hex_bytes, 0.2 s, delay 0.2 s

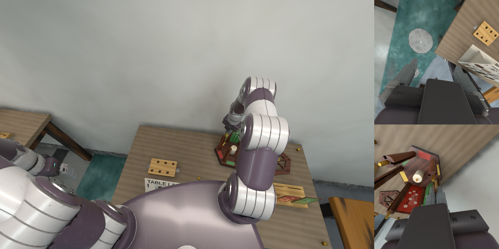R 249 811 502, 2 100 5, -71 -2 71, 6. L -480 613 172, 1 100 -1, 98 -1 21, 94. Base. Camera 1019, 0 83 56, 100 0 0

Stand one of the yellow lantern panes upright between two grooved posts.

8057FB851800800800FF3800800800800800800000800800800
